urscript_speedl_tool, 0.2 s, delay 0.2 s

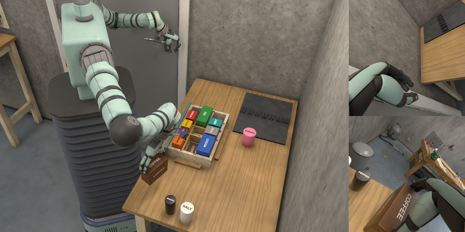R -70 987 806, 0 100 0, -66 0 -75, 81, tips 13 -17 100, 18 95 100, 3 95 102. L 1 916 1505, 0 100 0, -97 0 -26, 13, tips 13 -26 105, 18 -52 106, 3 -52 105. Base. Camera 1136, 0 68 74, 100 -1 0

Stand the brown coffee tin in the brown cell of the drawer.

speedl(in_tool([-0.043, -0.132, -0.005, 0.01, -0.02, 1.82]), a=5) # right
rq_move(0) # right
set_thumb([0.000, 0.000, 0.000]) # right
set_index([0.000, 0.000, 0.000]) # right
set_middle([0.000, 0.000, 0.000]) # right
speedl(in_tool([0.000, -0.005, 0.001, 0.00, 0.00, 0.00]), a=5) # left
rq_move(212) # left
set_thumb([0.000, 0.000, 0.000]) # left
set_index([0.000, 0.000, 0.000]) # left
set_middle([0.000, 0.000, 0.000]) # left
set_base([0.000, 0.000, 0.00])
